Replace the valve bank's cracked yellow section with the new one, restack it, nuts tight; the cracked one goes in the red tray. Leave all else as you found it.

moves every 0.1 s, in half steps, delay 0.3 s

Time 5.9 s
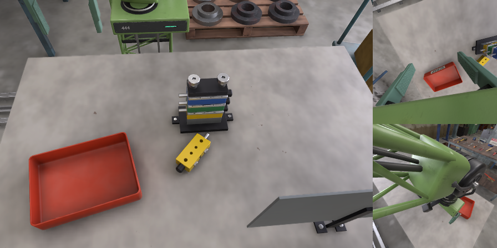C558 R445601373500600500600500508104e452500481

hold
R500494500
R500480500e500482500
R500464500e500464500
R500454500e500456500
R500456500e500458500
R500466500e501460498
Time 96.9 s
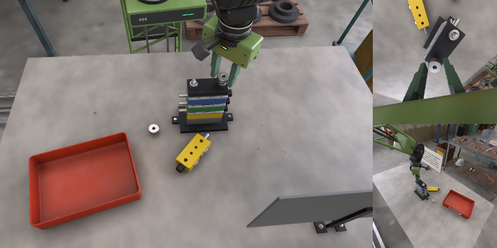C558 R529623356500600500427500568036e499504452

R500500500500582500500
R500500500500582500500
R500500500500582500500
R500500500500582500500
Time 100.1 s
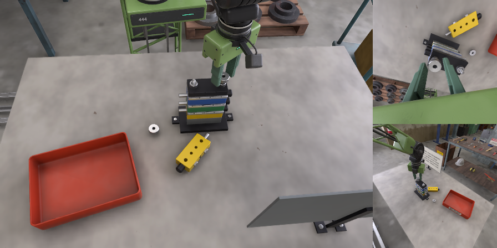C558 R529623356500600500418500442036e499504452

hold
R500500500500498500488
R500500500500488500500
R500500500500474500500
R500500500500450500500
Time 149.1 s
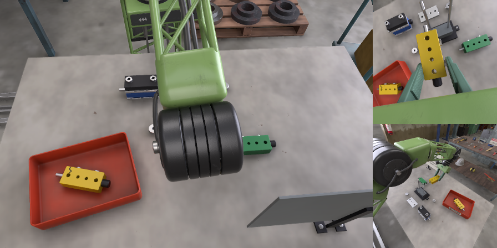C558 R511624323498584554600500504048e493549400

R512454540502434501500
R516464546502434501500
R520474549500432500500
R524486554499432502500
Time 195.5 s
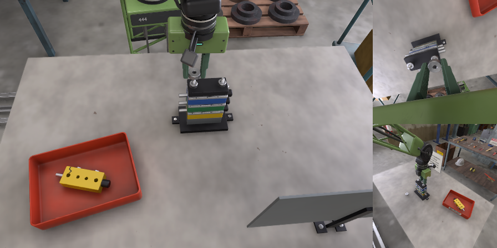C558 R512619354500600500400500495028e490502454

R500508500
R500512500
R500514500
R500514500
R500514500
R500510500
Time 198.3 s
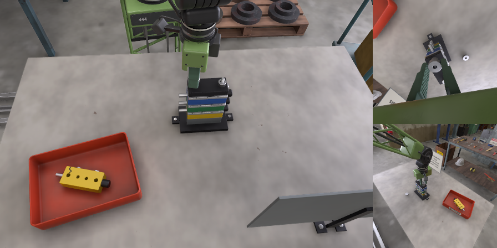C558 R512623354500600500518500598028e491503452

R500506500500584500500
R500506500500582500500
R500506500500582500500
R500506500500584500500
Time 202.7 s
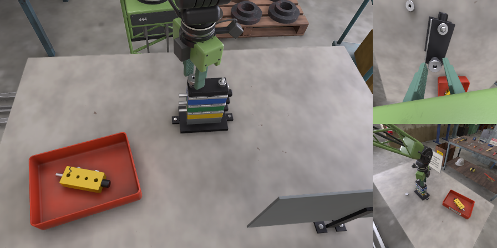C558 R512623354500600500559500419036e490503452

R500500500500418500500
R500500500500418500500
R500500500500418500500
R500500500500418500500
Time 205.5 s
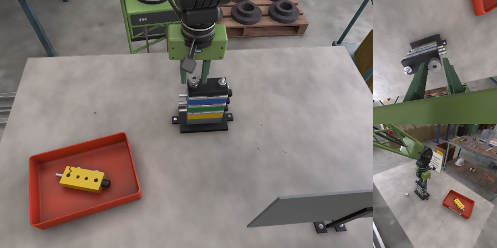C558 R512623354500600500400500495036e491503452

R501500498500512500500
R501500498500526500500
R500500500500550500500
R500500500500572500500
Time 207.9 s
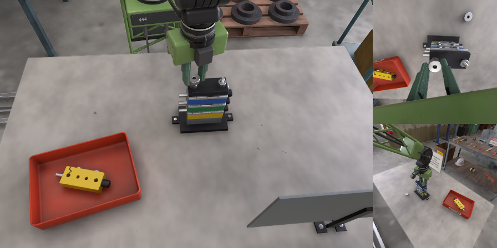C558 R512623354500600500595500530028e490503452

R500500500500582500500
R500500500500582500500
R500500500500582500500
R500500500500582500500
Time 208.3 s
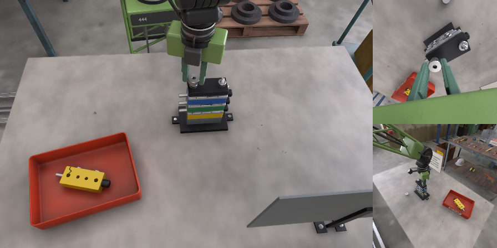C558 R512623354500600500595500469028e491503452

R500500500500582500500
R500500500500582500500
R500500500500582500500
R500500500500582500500
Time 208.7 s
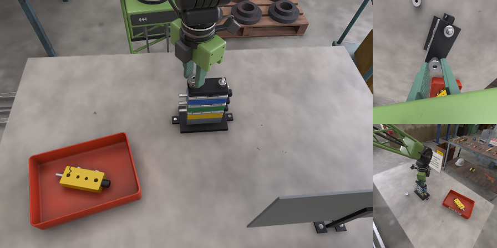C558 R512623354500600500560500420028e491503452

R500500500500582500500
R500500500500582500500
R500500500500582500500
R500500500500582500500
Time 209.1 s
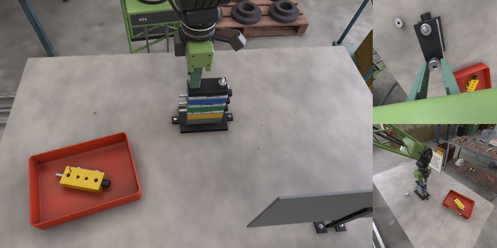C558 R512623354500600500503500400028e491503452

R500500500500582500500
R500500500500582500500
R500500500500582500500
R500500500500578500500
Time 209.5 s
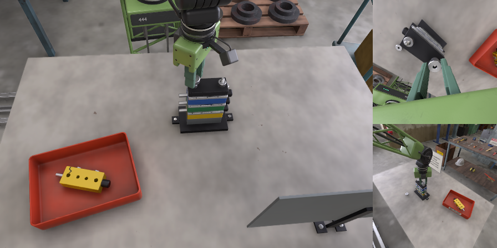C558 R512623354500600500445500417028e491503452

R500500500500548500500
R500500500500518500500
hold
hold
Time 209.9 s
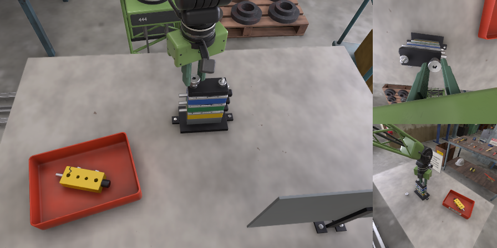C558 R512623354500600500408500460028e491503452

R500500500500488500510
R500500500500472500508
R500500500500448500500
R500500500500430500500
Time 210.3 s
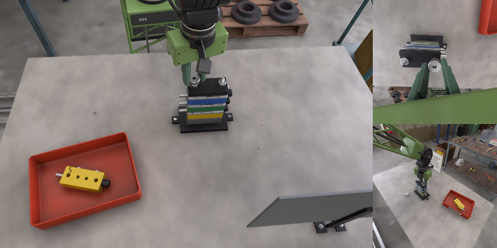C558 R512623354500600500408500462028e491503452

R500500500500420500500
R500500500500418500500
R500500500500418500500
R500500500500418500500
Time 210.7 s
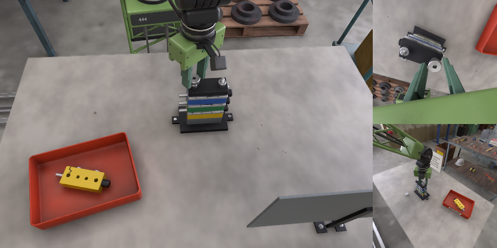C558 R512623354500600500431500427036e491503452

R500500500500418500500
R500500500500418500500
R500500500500418500500
R500500500500418500500
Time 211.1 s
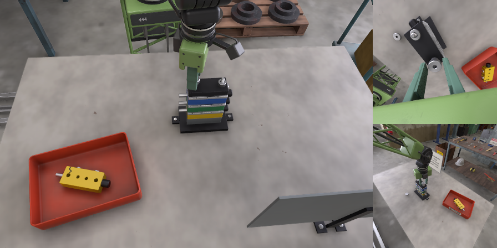C558 R512623354500600500486500401036e491503452

R500500500500418500500
R500500500500418500500
R500500500500418500500
R500500500500418500500
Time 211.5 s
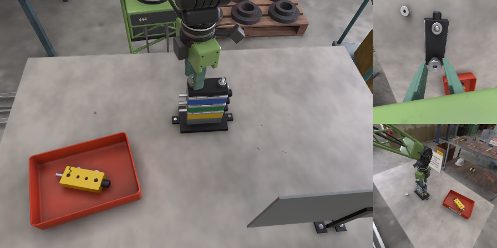C558 R512623354500600500546500411036e491503452

R500500500500418500500
R500500500500418500500
R500500500500418500500
R500500500500418500500
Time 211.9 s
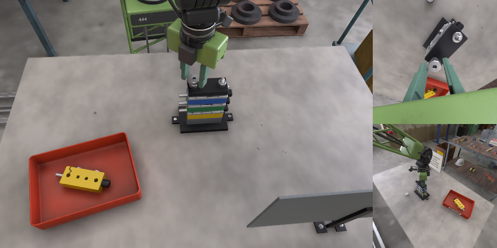C558 R512623354500600500589500454036e491503452

R500500500500418500500
R500500500500418500500
R500500500500418500500
R500500500500418500500
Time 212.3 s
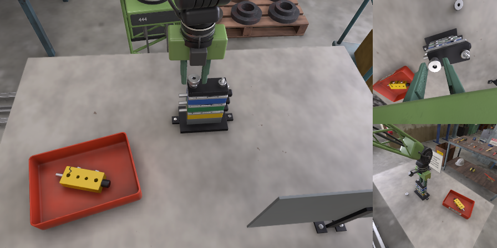C558 R512623354500600500599500513036e490503452

R498500499500420500500
R498500499500420500500
R500500500500418500500
R502500501499418502500
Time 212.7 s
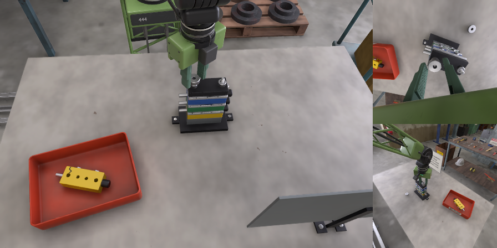C558 R512623354501600500573500568036e490503452

R500500500499418502500
R500500500500418500500
R500500500500418500500
R500500500500418500500
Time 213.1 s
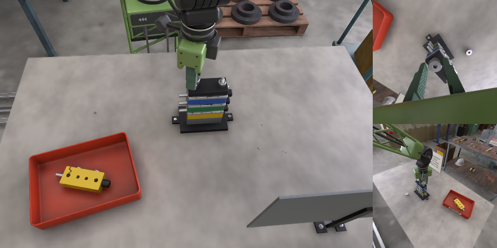C558 R512623354500600500521500598036e490503452

R500500500500418500500
R500500500500418500500
R500500500500418500500
R500500500500418500500
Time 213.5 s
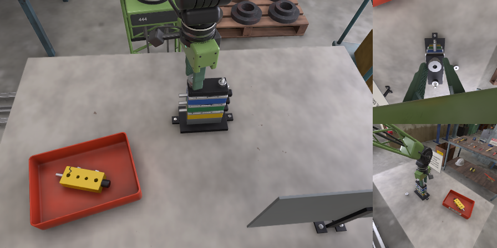C558 R512623354500600500461500592036e491503452

R500500500500418500500
R500500500500418500500
R500500500500418500500
R500500500500424500500
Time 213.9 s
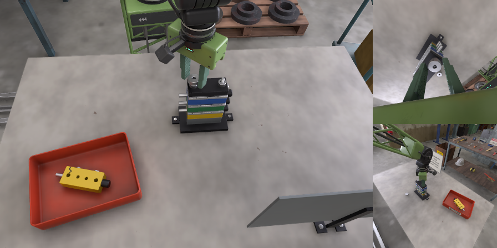C558 R512623354500600500415500552036e491503452

R500500500500452500500
hold
hold
hold
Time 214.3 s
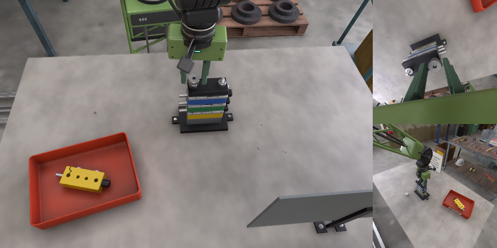C558 R512623354500600500400500498036e491503452

R500500500500512500488
R500500500500526500500
R500500500500550500500
R500500500500572500500
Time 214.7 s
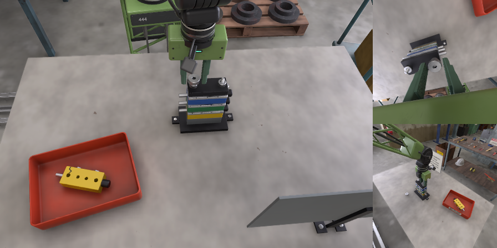C558 R512623354500600500400500496036e491503452

R500500500500580500500
R500500500500582500500
R500500500500582500500
R500500500500582500500
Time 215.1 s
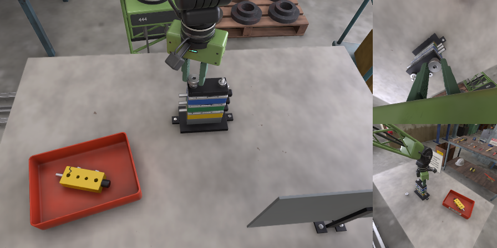C558 R512623354500600500407500537027e491503452

R500500500500582500500
R500500500500582500500
R500500500500582500500
R500500500500582500500
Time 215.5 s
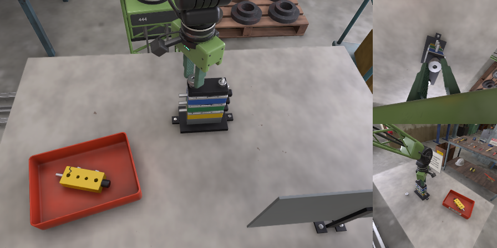C558 R512623354500600500446500584027e491503452

R500500500500582500500
R500500500500582500500
R500500500500582500500
R500500500500582500500
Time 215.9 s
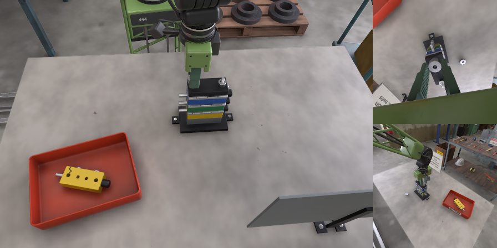C558 R512623354500600500504500600027e491503452

R501500498500582500500
R501500498500582500500
R501500498500582500500
R501500498500582500500
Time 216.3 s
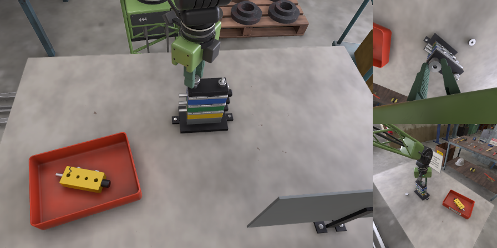C558 R512624354500600500561500579027e490503452

R501500498500582500500
R501500498500582500500
R501500498500582500500
R501500498500582500500
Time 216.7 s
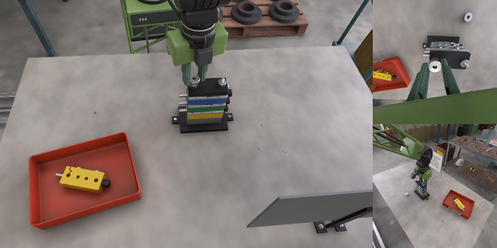C558 R512624354500600500595500530027e490503452

R501500498500582500500
R499500497500582500500
R499500497500582500500
R501500498499582502500
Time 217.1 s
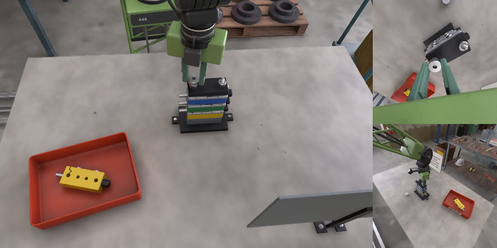C558 R512624354500600500595500469027e490503452

R500500500499582502500
R500500500500582500500
R498500499500582500500
R498500499500582500500
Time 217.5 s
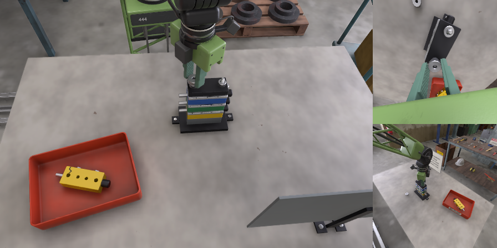C558 R512624354500600500560500420027e491503452

R500500500500582500500
R500500500500582500500
R500500500500582500500
R498500499500584500500
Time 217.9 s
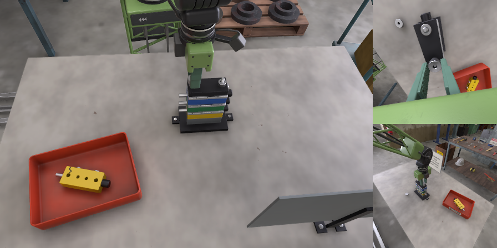C558 R512624354500600500503500400027e490503452

R498500499500582500500
R500500500500582500500
R500500500500582500500
R500500500500576500500
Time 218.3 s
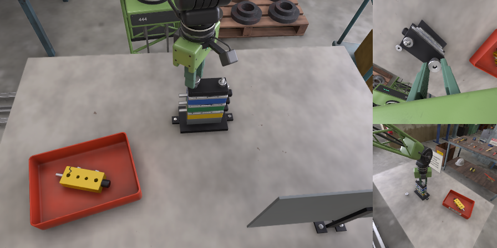C558 R512624354500600500444500417027e490503452

R500500500500548500500
R500500500500518500500
hold
hold
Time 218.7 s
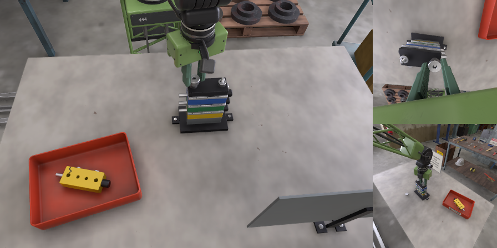C558 R512624354500600500409500459027e491503452

R500500500500488500510
R500500500500472500509
R500500500500450500500
R500500500500430500500
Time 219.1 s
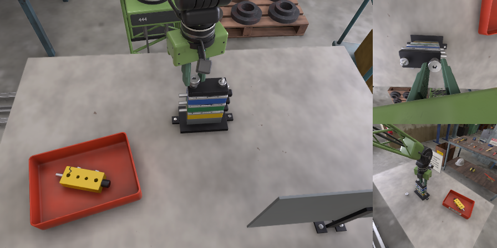C558 R512624354500600500408500462027e491503452

R500500500500420500500
R500500500500418500500
R500500500500418500500
R500500500500418500500
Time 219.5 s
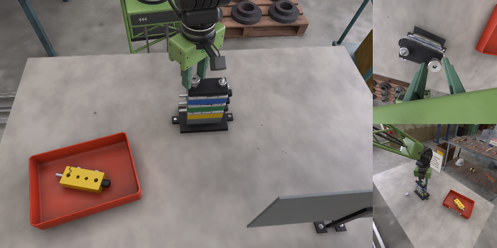C558 R512624354500600500431500427036e491503452

R500500500500418500500
R500500500500418500500
R500500500500418500500
R500500500500418500500
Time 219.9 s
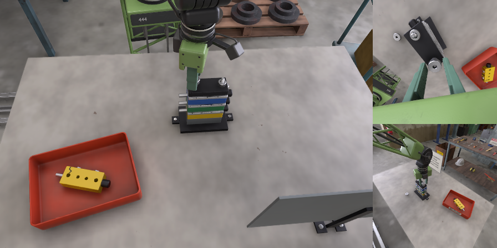C558 R512624354500600500486500401036e491503452

R500500500500418500500
R500500500500418500500
R500500500500418500500
R500500500500418500500
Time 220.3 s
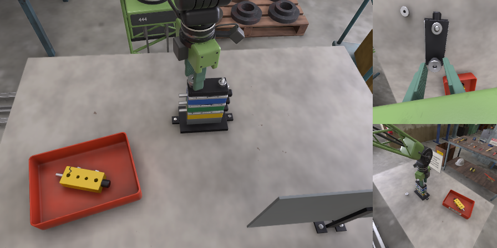C558 R512624354500600500545500411036e490503452

R500500500500418500500
R500502500500418500500
R500502500500418500500
R500500500500418500500
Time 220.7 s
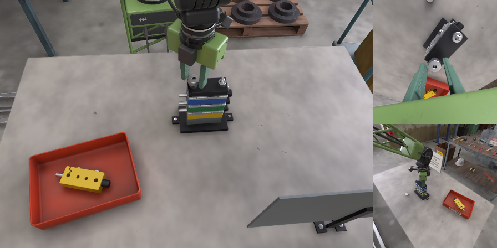C558 R512624354500600500589500454036e490503452

R500498500500418500500
R500500500500418500500
R500500500500418500500
R500500500500418500500
